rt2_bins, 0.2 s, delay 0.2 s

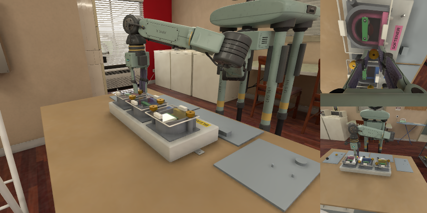R 693 -145 122, 0 0 -100, -100 -1 0, 24. Base. Camera 1073 501 309, -56 -75 -34, -79 61 -3

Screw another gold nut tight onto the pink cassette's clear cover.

0 128 128 128 130 128 43 224 128 128 128
